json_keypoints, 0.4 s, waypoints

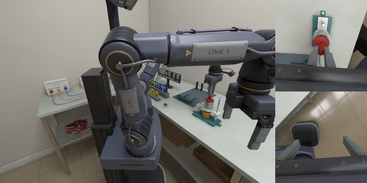R 364 -316 314, 0 0 -100, 0 -100 0, 110. L 503 136 199, 0 0 -100, -83 -56 0, 15. Base. Camera 110 -622 588, -8 90 -43, 100 6 -6
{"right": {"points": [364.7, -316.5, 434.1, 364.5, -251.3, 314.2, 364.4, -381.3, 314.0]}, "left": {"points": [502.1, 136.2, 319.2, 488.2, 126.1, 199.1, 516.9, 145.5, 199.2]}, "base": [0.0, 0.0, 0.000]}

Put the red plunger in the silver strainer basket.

{"right": {"points": [364.5, -316.5, 434.1, 364.4, -251.4, 314.2, 364.3, -381.4, 314.0]}, "left": {"points": [502.0, 136.5, 277.9, 490.1, 127.7, 157.9, 514.7, 144.3, 157.9]}, "base": [0.3, 0.0, -0.001]}
